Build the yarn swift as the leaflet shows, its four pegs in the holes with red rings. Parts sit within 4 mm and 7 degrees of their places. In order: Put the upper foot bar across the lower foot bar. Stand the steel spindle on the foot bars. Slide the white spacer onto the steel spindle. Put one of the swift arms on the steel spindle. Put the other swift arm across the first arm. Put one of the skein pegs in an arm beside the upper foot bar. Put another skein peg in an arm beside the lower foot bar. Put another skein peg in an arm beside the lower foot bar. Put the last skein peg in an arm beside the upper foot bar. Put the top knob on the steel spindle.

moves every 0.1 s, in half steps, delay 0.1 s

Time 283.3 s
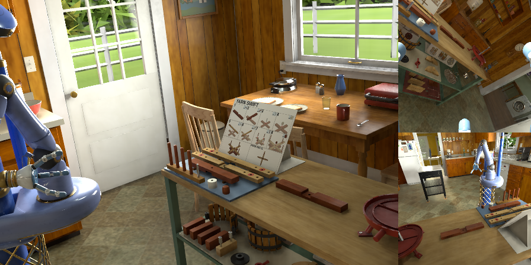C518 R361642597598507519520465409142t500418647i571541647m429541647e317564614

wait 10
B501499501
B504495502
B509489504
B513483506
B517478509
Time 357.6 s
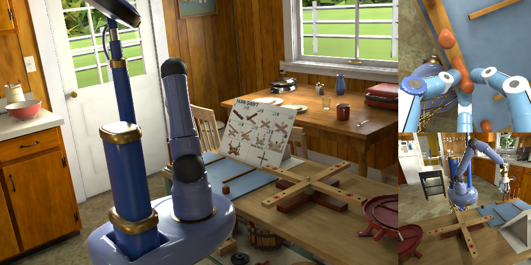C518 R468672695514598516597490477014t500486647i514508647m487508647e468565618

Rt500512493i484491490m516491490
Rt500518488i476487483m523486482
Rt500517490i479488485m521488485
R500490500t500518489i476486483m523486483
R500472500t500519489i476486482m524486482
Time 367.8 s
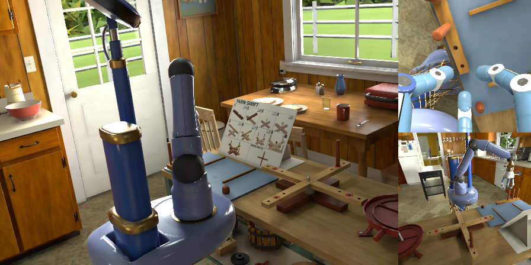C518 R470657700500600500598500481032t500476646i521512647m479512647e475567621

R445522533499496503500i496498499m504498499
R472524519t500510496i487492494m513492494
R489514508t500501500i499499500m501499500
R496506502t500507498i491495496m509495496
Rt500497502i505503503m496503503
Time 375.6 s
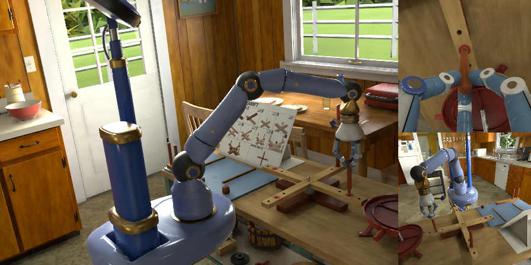C518 R611656590500600502598501483009t500487646i511507646m490506646e531580595

R501508502
R500510500
R500512500
R500510500
R499508498
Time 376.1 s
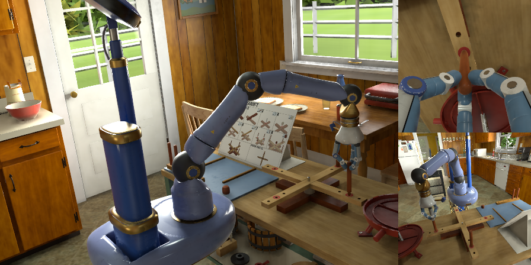C518 R611659591500600502598500483009t500487646i511507646m490506646e531581595

R499508498
R500510500
R500508500
hold
hold
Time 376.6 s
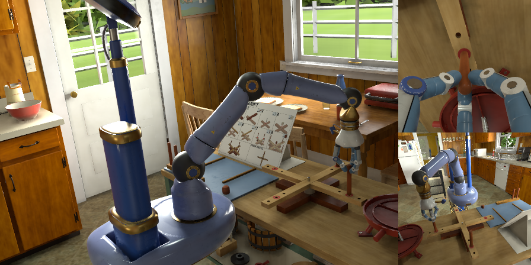C518 R611662590500600503598500483009t500487646i511507646m490506646e531581595

Rt500515492i480488487m518488488
Rt500505498i493496497m506496497
Rt500499500i501500500m500501500
Rt500499500i501501500m499501500
Rt500499499i501501499m499501499
Rt500498499i501501499m498501499
Rt500496500i503502500m497501500
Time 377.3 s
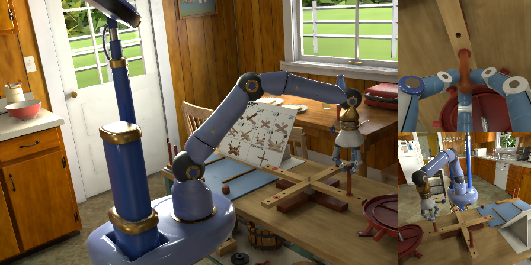C518 R611661590500600503598500483014t500485646i514508646m488508646e531581595

Rt500497500
Rm497502500
Rt500499500
Rt500499501i501500500m498501500
hold
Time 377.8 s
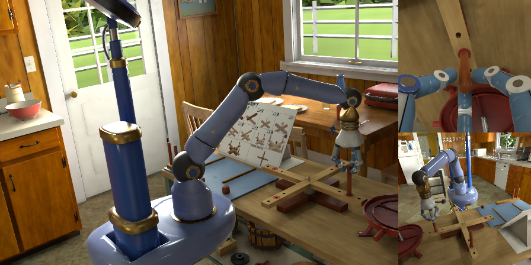C518 R611661590500600503598500483022t500481646i516510647m484510646e531581595

hold
R500482500t500496500i504502500m496502500
R497464504
R487446514
R471438527
R446456544
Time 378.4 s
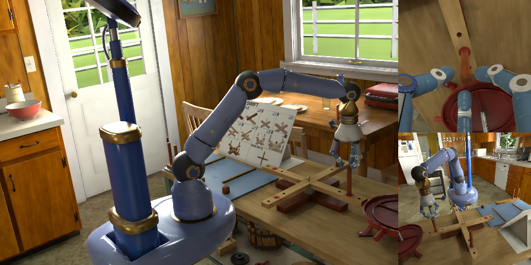C518 R610655592500600503598500483030t500477647i520512647m480511646e529579595

R425482560
R417498566499502503500
R416504567
R416506569
R416504569
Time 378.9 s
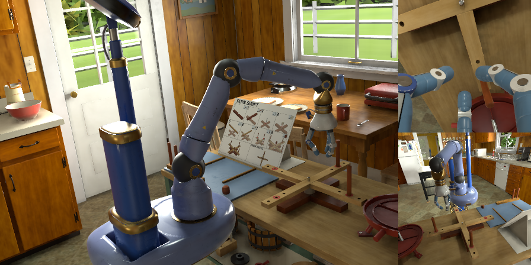C518 R591650607500600502598500482031t500477647i521512647m480512646e512568598

R416504569
R416506569
R416506569
R416504569
R416504569501502502500
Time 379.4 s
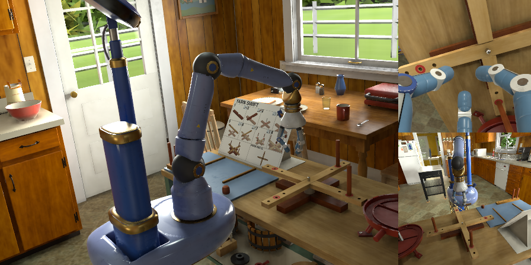C518 R568651625500600501598500482031t500476647i521512647m480512646e496561597

R416504569
R417506566
R416506567
R415504570499500503500
R416504569
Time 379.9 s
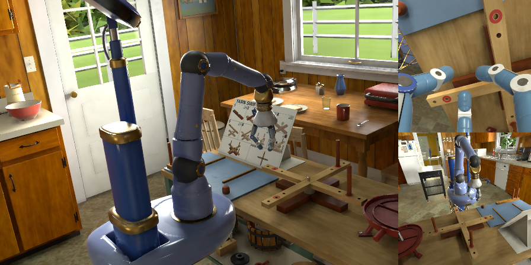C518 R545653643500600501598500481031t500476647i521512647m480512646e487559595

R416506569
R416506569
R416504569
R416504569
R416506569
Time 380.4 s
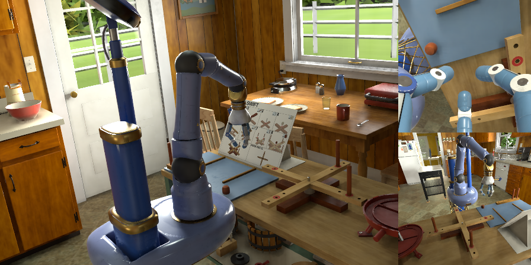C518 R523654662500600500598500481031t500476647i521512647m480512646e483559598

R416506569
R418504568500502500500
R418504568
R416506569501500502500
R416506567
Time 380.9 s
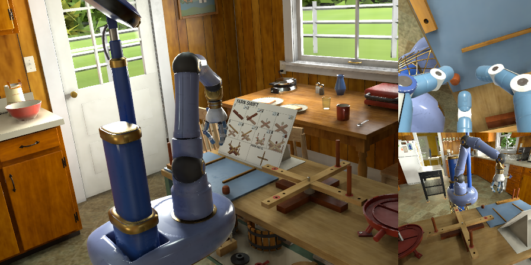C518 R500655680500600500598500480031t500476647i521512647m480512646e480561608

R416506567
R416506569
R416506569500500500500e473528555
R416504569e468532555
R416506567
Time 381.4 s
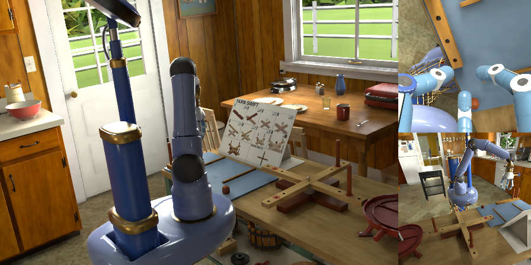C518 R477657698500600499598500480031t500476647i521512647m480512646e475567622

R417506566
R423510563
R431514557t500503500i498499500m502499500
R453520539t500503499i496498499m503498499
R477522521t500510496i487492494m512493495
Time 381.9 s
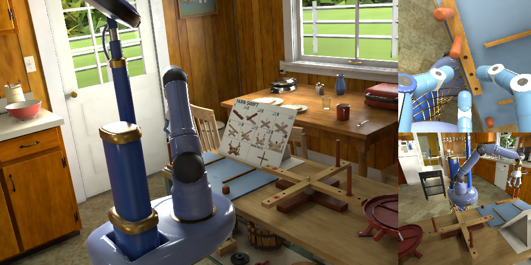C518 R456659715500600499598500480030t500477647i520512647m480512646e466579637

R493514508t500501500i499499500m501500500
R499506503t500507498i492495497m508496497
Rt500497502i505503503m496502503
Rt500503499i496498499m504497499
Rt500496502i505503503m495502503
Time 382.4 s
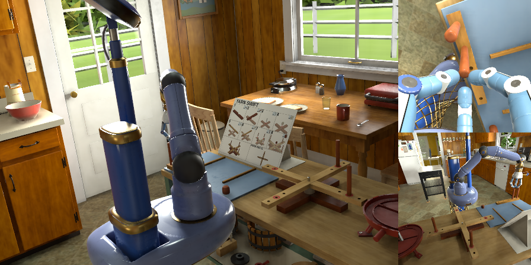C518 R452663718499600499598501480013t500484645i512507644m487508644e465582640

hold
hold
Ri502501500
R502500499t500499500
hold
hold
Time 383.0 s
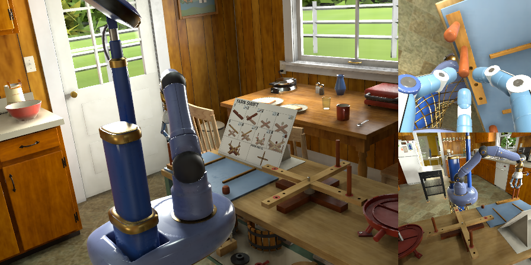C518 R453663718499600500598501480023t500480647i517510646m483510647e465582640

hold
Rt500495500i505503500m496503500
hold
Ri504502500
Rm498501500
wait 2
R499508498
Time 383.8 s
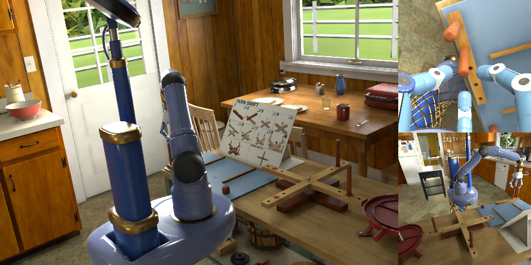C518 R453663718499600500598501480033t500475646i522512646m479512647e465582640

R498520496t500503500i498499500m503498500
R498532496t500505500i496498500m505497500
R499536498
R500532500t500505500i496498500m505497500
R500522500t500505500i496498500m505497500
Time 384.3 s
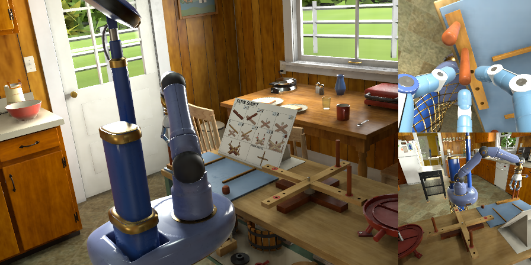C518 R452669717499600500598501480026t500479646i519511646m482510647e465583641

R500512500t500505500i496498500m505497500
Rt500505500i496498500m505497499
Rt500505500i496498500m505497499
Rt500505500i496497500
Rt500504498i494496497m506496497
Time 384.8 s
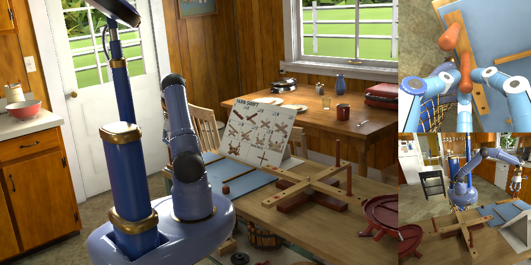C518 R452672718499600500598501480013t500486647i514509647m488507647e465583642

Rt500511493i484491490m516491490
R502498499t500518489i476486483m524486482
R499484498t500519489i476486483m525486482
R503466496t500519489i476486483m525486482
R520452487
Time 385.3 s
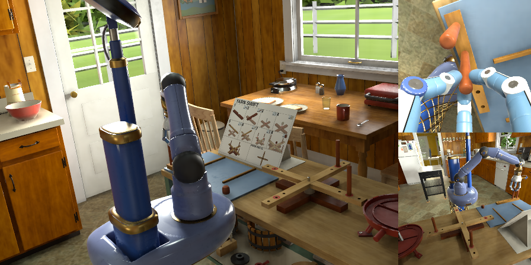C518 R452669717499600500598501480009t500488646i513507646m490505646e465583641

R544446477i476486482
R567458465
R583476456
R592488452
R594490451
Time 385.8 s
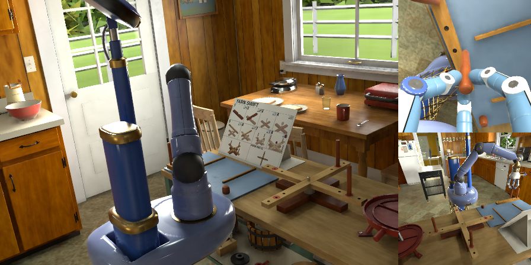C518 R468660709499600500598501480009t500488646i512507646m490505646e471574633

R593490449
R592490452
R592490452
R592490452
R593490449
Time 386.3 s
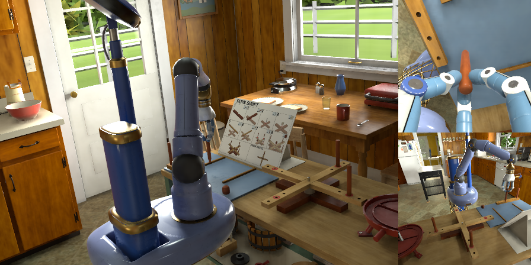C518 R490658698499600500598501480009t500488646i512507646m490505646e479567622

R593490449500498500500
R592490452
R592490452
R592490452
R594490451
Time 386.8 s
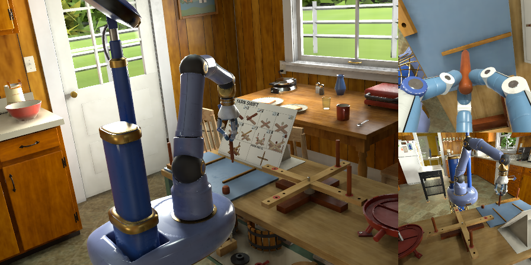C518 R515655684499600501598501481009t500488646i512507646m490505646e486564614

R592490452
R591490450499498498500
R591492450
R592492452
R587496454
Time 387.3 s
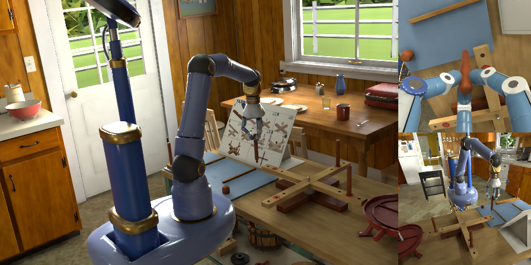C518 R543652670499600501598501482009t500488646i512507646m490505646e493564611

R576500460
R550512471
R527518483
R511514494
hold
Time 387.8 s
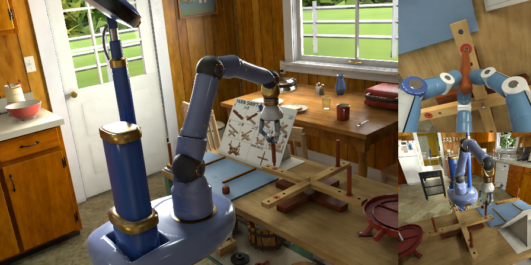C518 R557655662499600500598501482009t500488646i512507646m490505646e500567611

R500500500
hold
hold
R498504501
R499508503
R501510502t500519488m524488482
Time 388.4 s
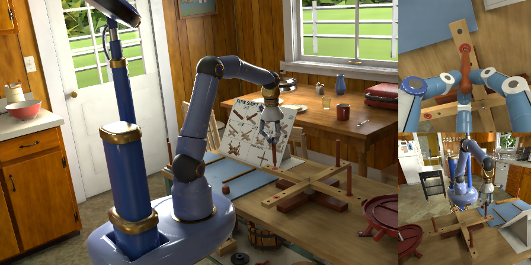C518 R557655662499600500598501482009t500488646i512507646m490505646e500567611

R501510502
R500508500
R500508500
R500510500
R500510500
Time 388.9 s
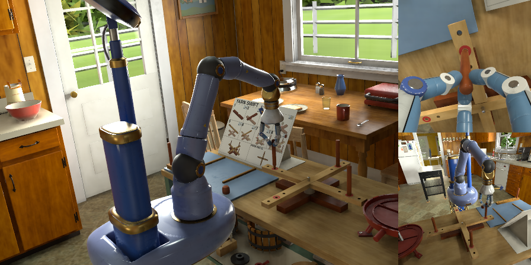C518 R557658663499600500598501482009t500488645i513507646m490506646e500567612

R500510500
R500510500
R500510500
R500508500
hold
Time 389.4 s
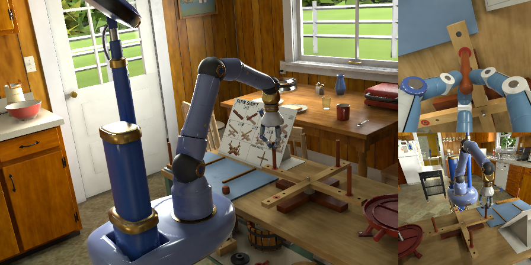C518 R557661663499600500598501482009t500488645i513507646m490506646e501568613

hold
R499500498
hold
R500500500t500514492i481489488m519490488
Rt500505498i493496497m507496497
Rt500499500i501500500m499500500
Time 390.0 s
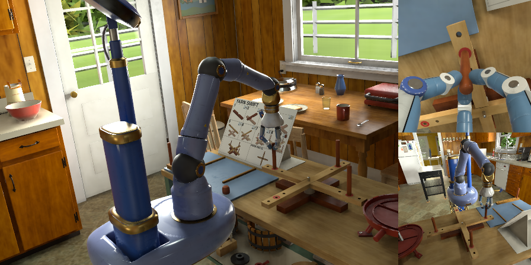C518 R557661663499600500598501482009t500488646i513507646m490506646e501568613

Rt500499500i501501500m499501500
Rt500499499i501501499m499501499
Rt500498499i501501499m499501499
Rt500497500i503501500m497502500
Rt500497500i502501500
Rm496502500
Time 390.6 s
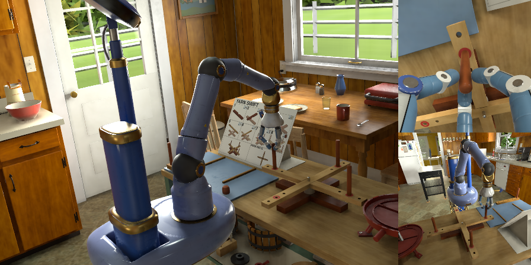C518 R557661663499600500598501482018t500484646i516509646m487508646e501568613

Rt500498500
Rt500498501
Ri500500501m499501501
Rm499501501
R500496500t500496500i503502500m496502500
R500482500t500496500m496502500
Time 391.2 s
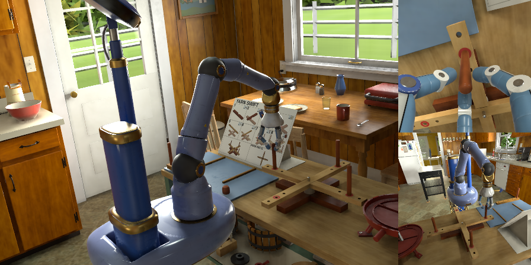C518 R557661663499600500598501482023t500480646i517510647m483510647e501568613

R499466503i503502500
R487448509
R469438519t500499500
R441458533
R420486549
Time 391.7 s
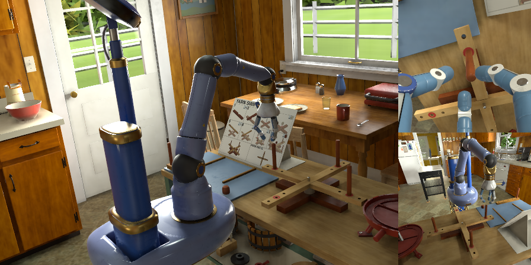C518 R553650666500600501598500482031t500476646i520512647m479512647e498566611

R409502555
R406506554
R406508554501498502500
R407508556
R409508555
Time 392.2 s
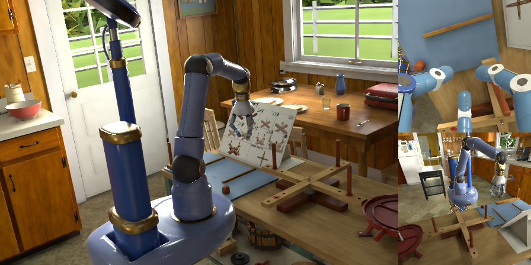C518 R528651680500600500599500483031t500476646i520512647m479512647e490564612

R408508553
R408508553
R406506554
R406508554
R408508553500498500500
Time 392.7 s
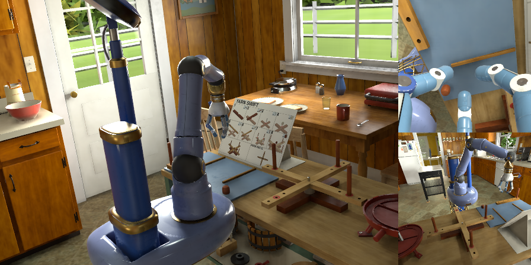C518 R503653694499600500599501483031t500476646i520512647m479512647e484566618

R409508555
R409508555
R408508553
R408508553
R408508553
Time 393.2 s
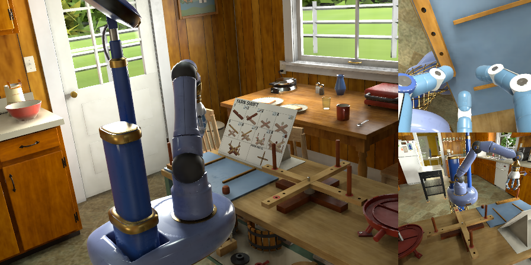C518 R478655709500600500599500484031t500476646i520512647m479512647e477572629

R408508553
R406508554
R408508553
R413512550503498501500
R424516545t500503500i498499500m502499500
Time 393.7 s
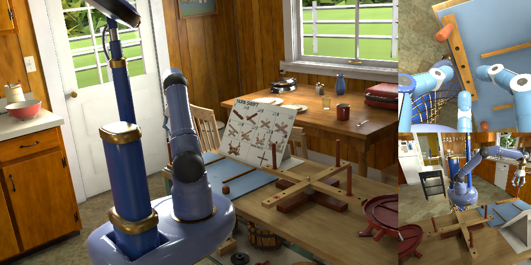C518 R454657723499600499599501483031t500476646i520512647m479512647e467583642

R446522531t500503499i496498499m504498499
R473524517500500500500t500510496i487492494m513492494
R492516506t500501499i498499499m502499499
R498506501t500508498i491495496m509495496
Rt500497502i505503503m495503503
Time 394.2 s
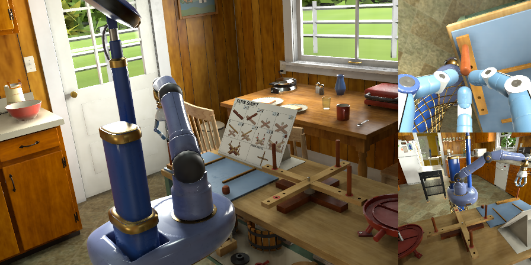C518 R444662729500600499599500484014t500483644i512507643m487507643e460594649

Rt500501500i498499500m502499500
Rt500492502i509505503m492505503
R500498500t500493502i508505502m492505502
hold
hold
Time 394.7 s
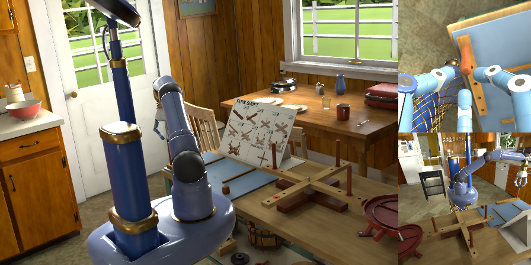C518 R444662728499600500599501484028t500477647i519511646m481511646e460593649

Rt500499500m498501500
hold
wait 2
R501510502
R501524502t500503500i497498500m502499500
R503534501t500506500i496497500m504498500
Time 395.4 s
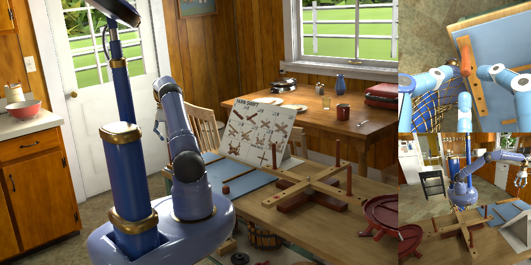C518 R444663729499600500599501484033t500475647i521512647m478513646e460594649

R503538501i495497500
R502534499t500506500i495497500m504498500
R500524500t500505500i495497500m504497500
R500512500t500505500i495497500m504497500
Rt500505500i495497500m504497500
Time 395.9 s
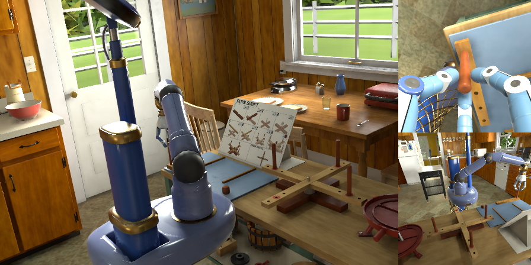C518 R444672729499600500599501484018t500484647i515508647m484510647e460595650

Rt500505500i495497500m504498500
Rt500501500i499499500m501500500
Rt500508495i489494493m510494494
Rt500515491i480489486m519489487
R500496500t500519489i476487483m523487484
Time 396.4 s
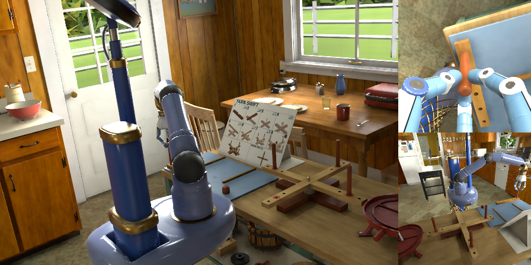C518 R444672729499600500599501484011t500488646i511506647m486508646e460595650

R499482498t500519489i476486482m525486483
R502464495i476486482
R518452475t500519489m525486483
R538448453i475486482
R557460432
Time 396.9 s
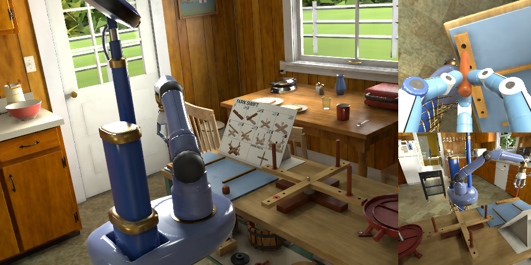C518 R447664725499600500599501484009t500489646i510506646m487507646e461591648

R566480420
R570490414
R573492412
R573492412
R572492413498500501500
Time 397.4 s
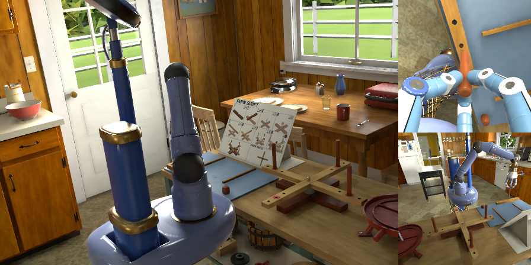C518 R465660704499600501599501484009t500489646i510506646m487507646e470572629

R572492413
R572492413
R572492413
R572492413
R572492413
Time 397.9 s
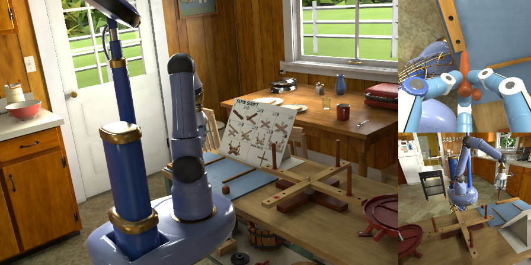C518 R481658683499600501599501484009t500489646i510506646m487507646e476561609

R572492413
R572492413
R572494413
R572494413497498499500
R572492413
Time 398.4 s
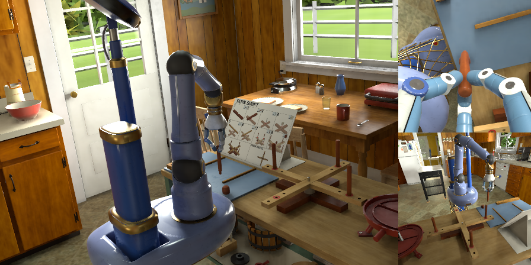C518 R502656657499600501599501485009t500489646i510506646m487507646e477557591

R572492413
R573492412
R573492412
R572492413499500498500
R572494413
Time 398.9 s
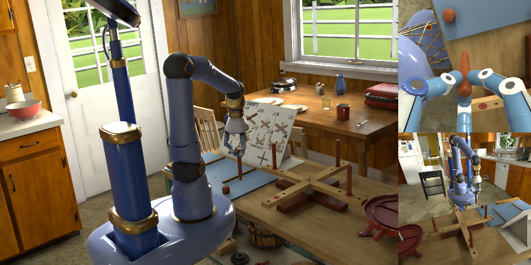C518 R521654634499600501599501485009t500489646i510506646m487507646e475556578

R573494412
R574494413
R574492413
R571496415
R563502422
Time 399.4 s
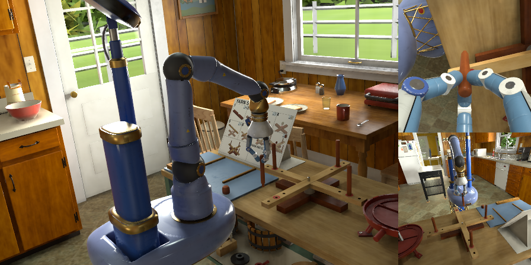C518 R540653611499600501599501485009t500489646i510506646m487507646e475556575

R545512444
R524518469
R511514487
hold
hold
